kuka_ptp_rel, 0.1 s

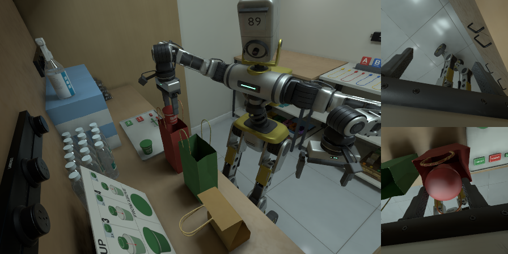R joints 122 28 -98 83 -62 101 -114, 453 -119 1199, 0 0 -100, -16 -99 0, 62. L joints 105 95 -86 125 -80 106 -119, 291 396 1072, 0 0 -100, 50 -87 0, 110. Torso joints 446. Base. Camera 818 458 1574, -50 -65 -57, -74 66 -9

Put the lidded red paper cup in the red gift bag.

R: PTP_REL {A1 -1.18, A2 0.75, A3 -0.39, A4 1.77, A5 -1.00, A6 -1.44, A7 0.61}
R: GRIP(57.1)
L: PTP_REL {A1 0.02, A2 0.08, A3 0.01, A4 0.05, A5 0.01, A6 0.01, A7 -0.03}
